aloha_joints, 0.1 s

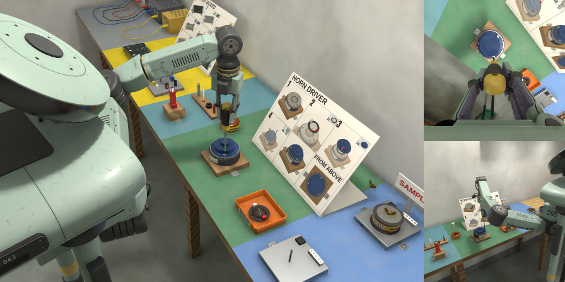R joints -68 109 71 94 69 106 -60, 688 145 232, 0 0 -100, 47 -88 0, 31. Torso joints 617. Base. Camera -5 -594 924, 51 60 -62, 76 -65 0
[-1.192, 1.905, 1.240, 1.646, 1.201, 1.856, -1.052, 0.26, 0.617, 0.000, 0.000, 0.000]

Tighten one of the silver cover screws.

[-1.188, 1.890, 1.235, 1.654, 1.211, 1.859, -0.538, 0.00, 0.617, 0.000, 0.000, 0.000]
